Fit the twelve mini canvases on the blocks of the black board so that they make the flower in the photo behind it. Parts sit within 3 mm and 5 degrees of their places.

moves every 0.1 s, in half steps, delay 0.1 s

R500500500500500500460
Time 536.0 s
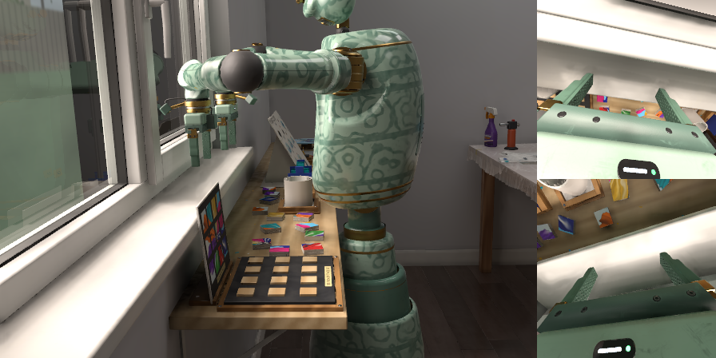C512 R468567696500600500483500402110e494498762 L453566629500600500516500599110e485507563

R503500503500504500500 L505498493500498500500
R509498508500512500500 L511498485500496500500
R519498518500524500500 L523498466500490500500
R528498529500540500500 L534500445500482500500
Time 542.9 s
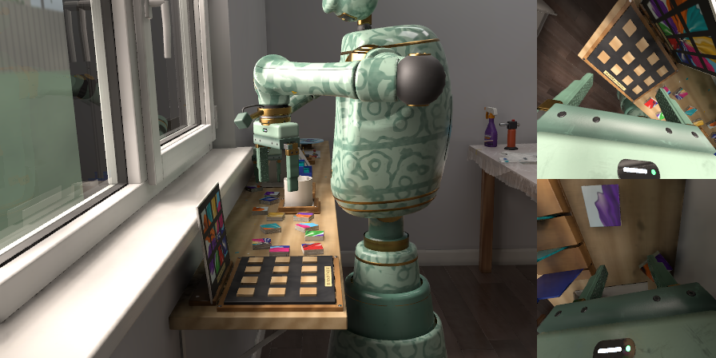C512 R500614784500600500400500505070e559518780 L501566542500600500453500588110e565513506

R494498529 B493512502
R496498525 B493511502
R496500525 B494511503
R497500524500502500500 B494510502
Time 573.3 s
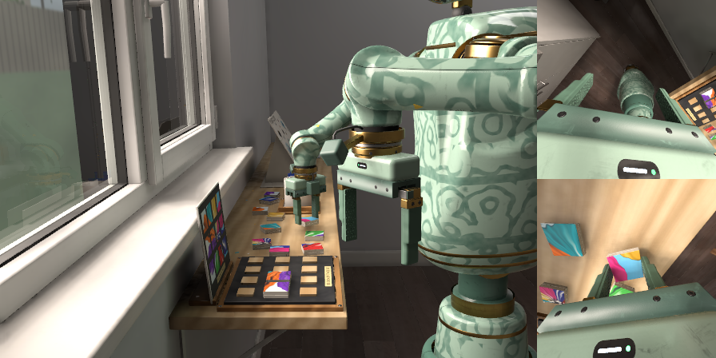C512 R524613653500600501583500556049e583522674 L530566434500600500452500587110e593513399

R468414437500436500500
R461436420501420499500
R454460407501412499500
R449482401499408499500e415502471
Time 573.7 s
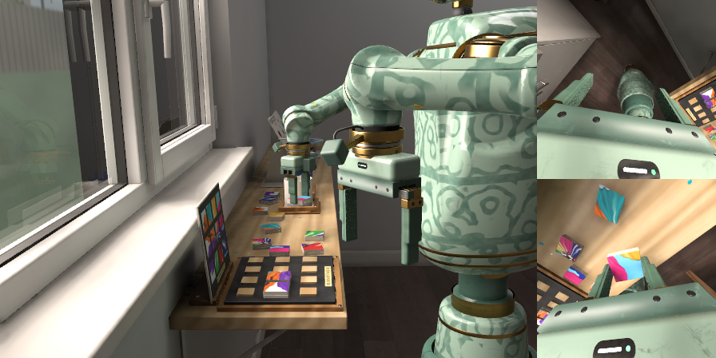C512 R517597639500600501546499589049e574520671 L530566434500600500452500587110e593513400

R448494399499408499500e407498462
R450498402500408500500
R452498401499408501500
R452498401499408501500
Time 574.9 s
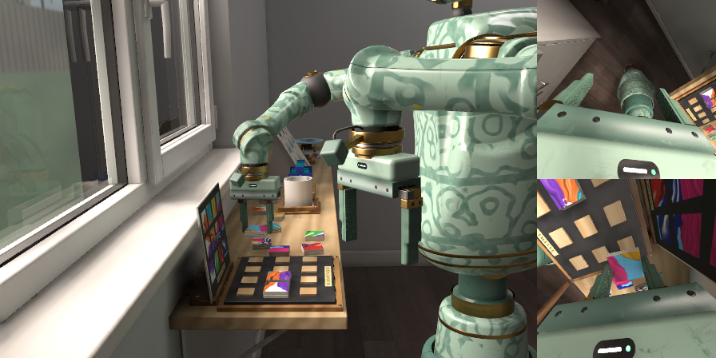C512 R488607581500600500401500516049e530526631 L530566434500600500452500587110e593513400

R499542496
R503520503500500500500
R503506503
hold
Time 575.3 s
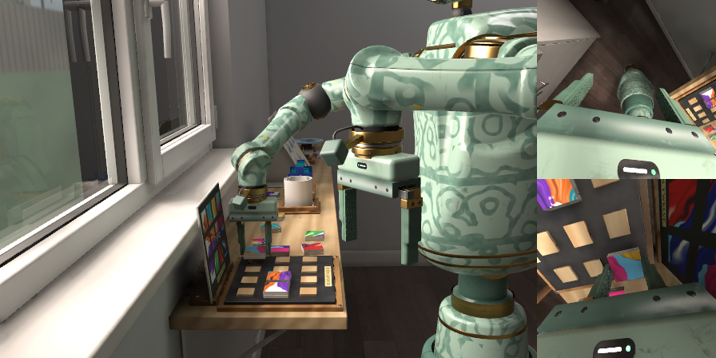C512 R487615580500600500401500512049e530529629 L530566434500600500452500587110e593513400

hold
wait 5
R500502503
R500506503500498500500
R500508503
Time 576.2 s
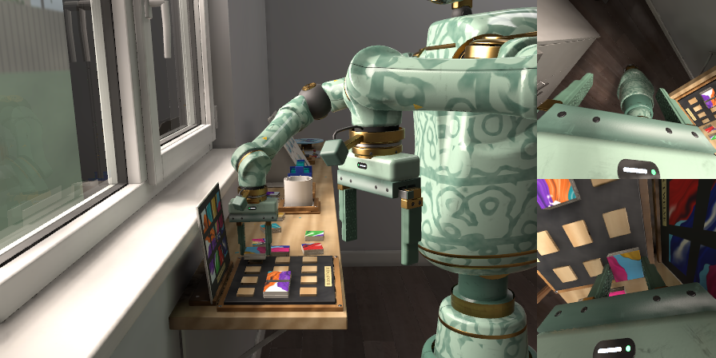C512 R487615580500600500401500512049e530529629 L530566434500600500452500587110e593513400

R501510501
R500510500
R500510500
R500510500
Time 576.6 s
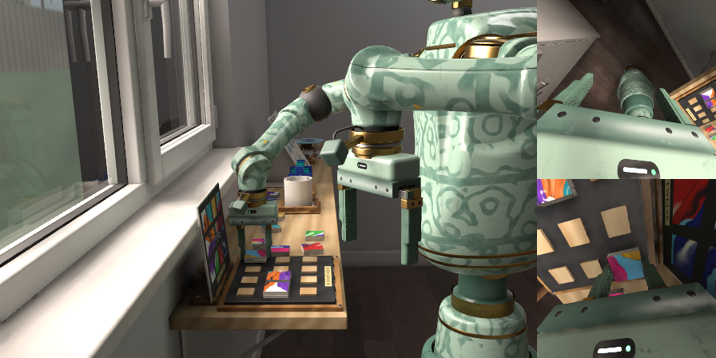C512 R487617580500600500401500511049e530531629 L530566434500600500452500587110e593513400

R500508500
hold
R501504501
hold
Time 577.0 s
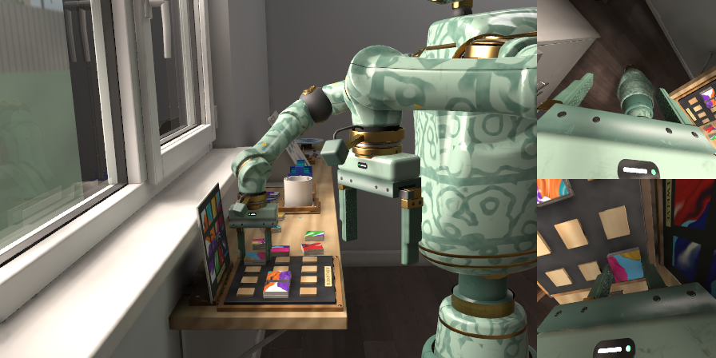C512 R487618581500600500401500511049e530531628 L530566434500600500452500587110e593513400

hold
R501502501500500500510
R501502501500500500507
R500498500
R500494500
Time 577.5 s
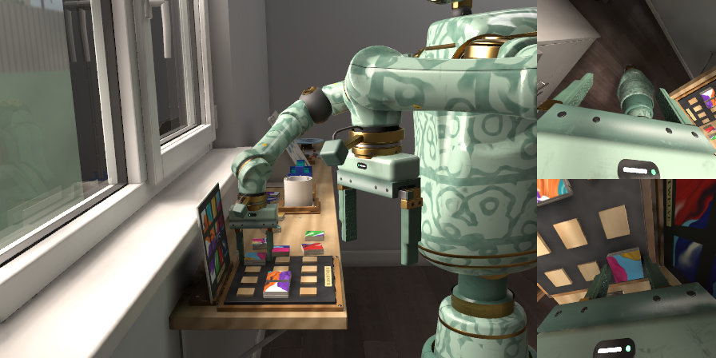C512 R487619581500600500401500511056e530531629 L530566434500600500452500587110e593513400

R501484499
R501472501
R501454504
R502446509500498500500
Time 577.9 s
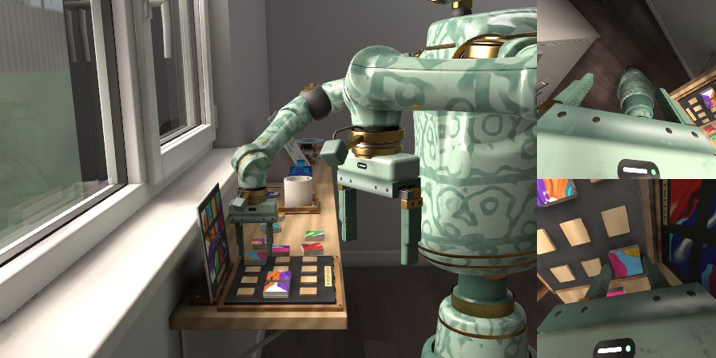C512 R487613581500600500401500511056e530528630 L530566434500600500452500587110e593513400

R506458527500496500500
R507478550500492500514
R511494579500488500500
R514500600500486500500
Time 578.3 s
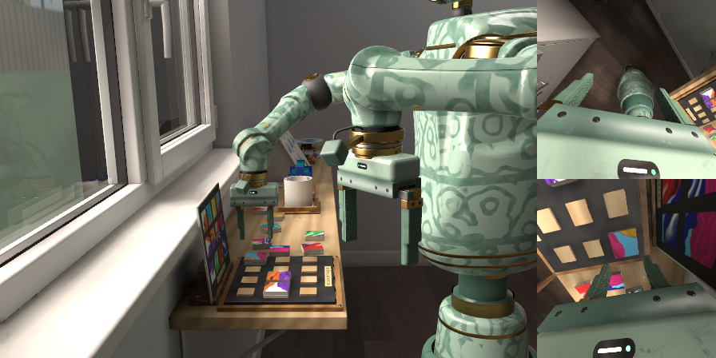C512 R489607591500600500400500505070e534523639 L530566434500600500452500587110e593513400

R518500613500484500500
R519498623500482500500
R518500626500482500500
R520500627501482499500
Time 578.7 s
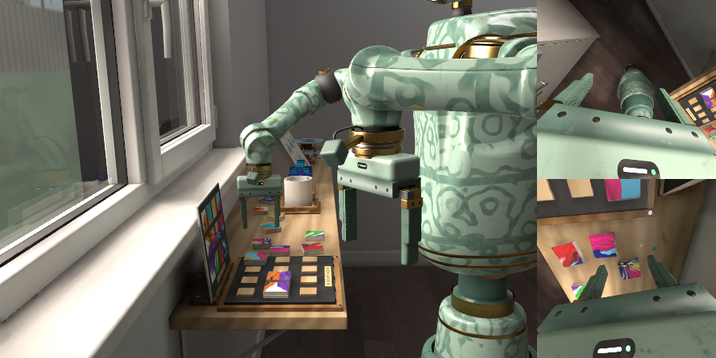C512 R493607617499600499400499492070e546520654 L530566434500600500452500587110e593513400

R520500624501482499500
R518498626500482500500
R518500616500484500500
R516504599501486499500
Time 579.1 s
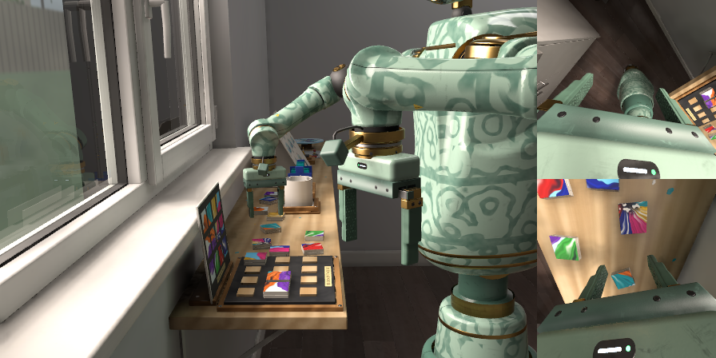C512 R496607643500600499402499480070e557518663 L530566434500600500452500587110e593513400

R513516577501488499500
R508530554500490500500
R504536529
R502532511
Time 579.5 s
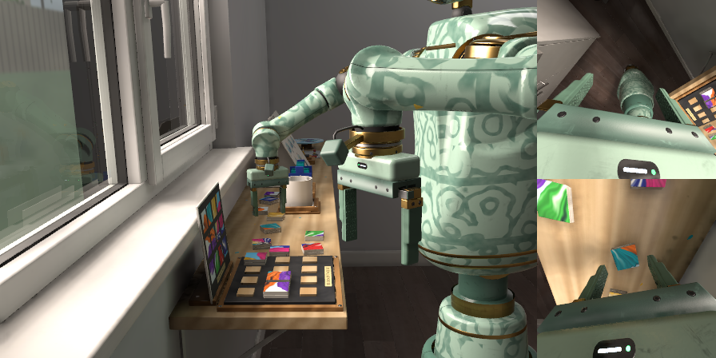C512 R498612656500600499404500473070e560521665 L530566434500600500452500587110e593513400

R500518500
hold
hold
hold
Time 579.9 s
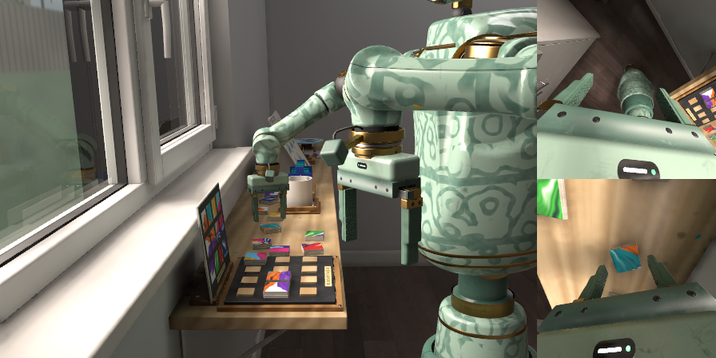C512 R498615656500600500404500473070e559522664 L530566434500600500452500587110e593513400

R500508500
R500516500500498500500
R501524499
R501528499
R499524499
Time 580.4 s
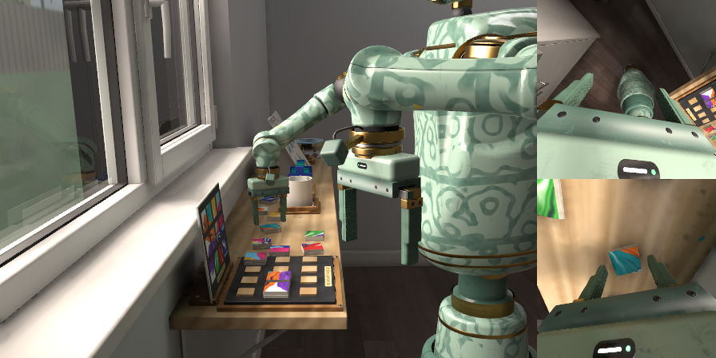C512 R498619656500600500404500472070e558525663 L530566434500600500452500587110e593513400

R500516500500500500473
R503508500
hold
hold
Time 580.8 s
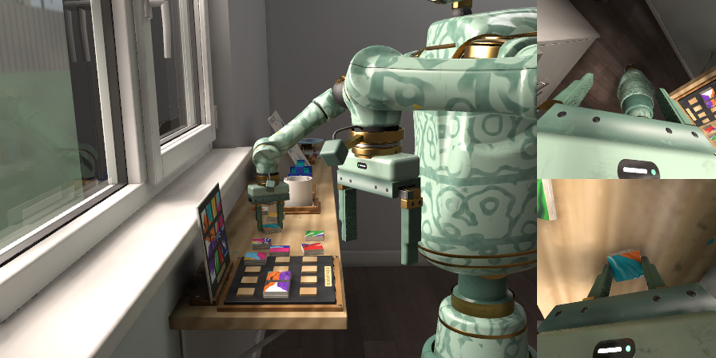C512 R498622656500600500404500472049e557526662 L530566434500600500452500587110e593513400

hold
hold
R501486501500500500490
R501470499500498500500
R499446487500490500500
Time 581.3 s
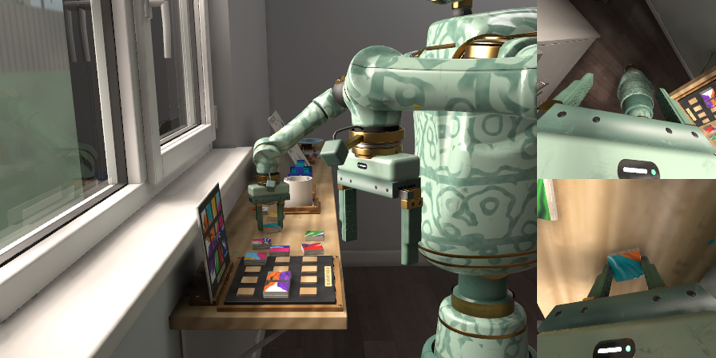C512 R498620656500600500404500472049e558524663 L530566434500600500452500587110e593513400

R496434471501480501500
R493444447500464500500
R490464423501448499500
R484482399501434499500
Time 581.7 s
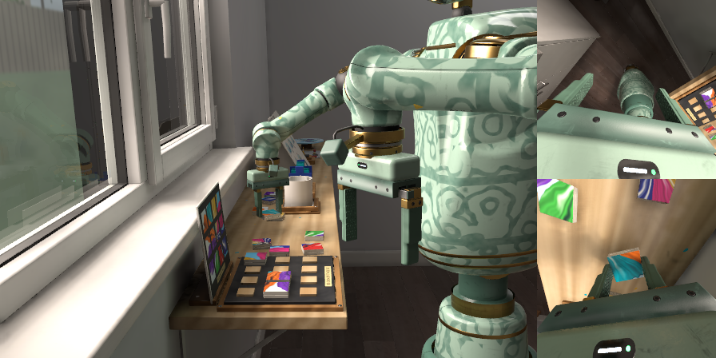C512 R497609647500600500412500453049e557518663 L530566434500600500452500587110e593513399

R484494383500428500500
R486500376500424500500e442492456
R483498373500424500500
R482498374500432500500
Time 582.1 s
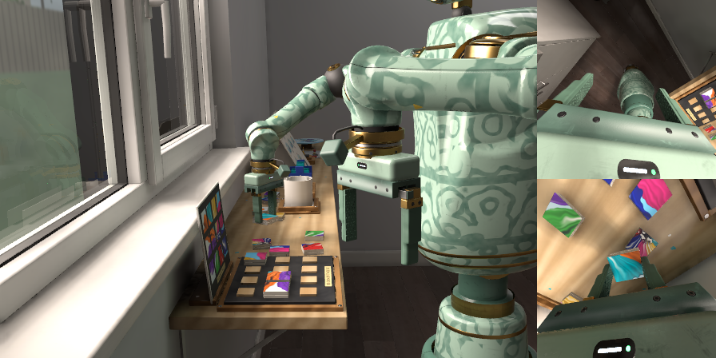C512 R494607622500600501449500414049e545517654 L530566434500600500452500587110e593513400

R483500373497442500500
R483500376497458500500
R483498376500474500500
R485498372500486500500
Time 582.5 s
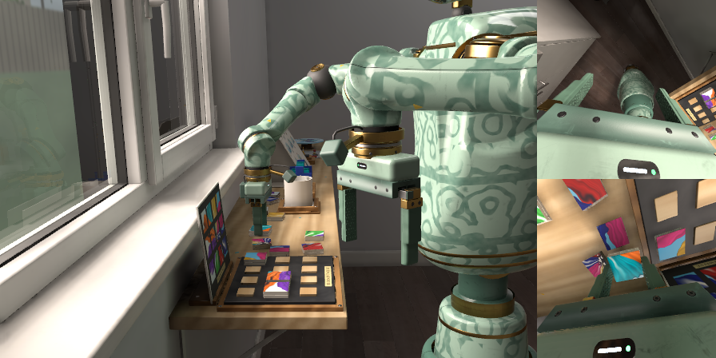C512 R490607595500600500485500401049e532518638 L530566434500600500452500587110e593513400

R484500374
R484500377
R486498379
R486498392
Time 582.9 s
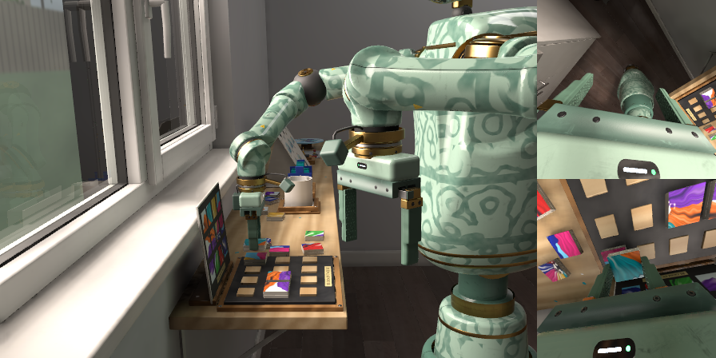C512 R486607568501600500489500401049e524521617 L530566434500600500452500587110e593513400

R488500409
R491512433
R494526454
R497534479
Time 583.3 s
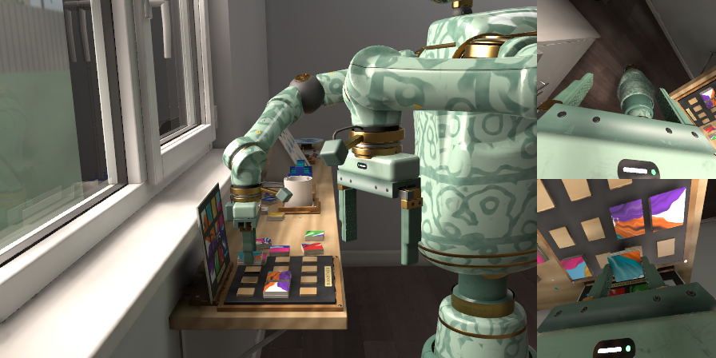C512 R484609550500600500489501401049e522525602 L530566434500600500452500587110e593513400

R499530493
R501518501
hold
R501500501
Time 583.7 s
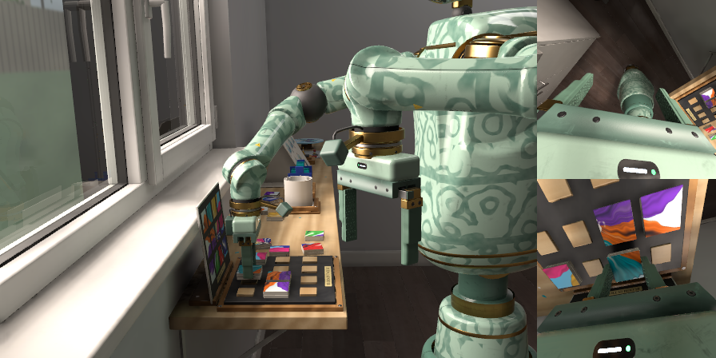C512 R484615548500600500489500401049e523528600 L530566434500600500452500587110e593513399

hold
R500500500
R499504501
R499508501500502500500
R499510501
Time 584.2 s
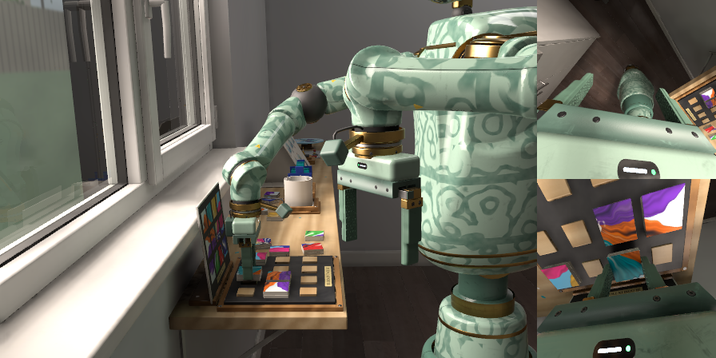C512 R484616549500600500489500401049e523529600 L530566434500600500452500587110e593513399

R500510500
R500510500
R500510500
R500506500
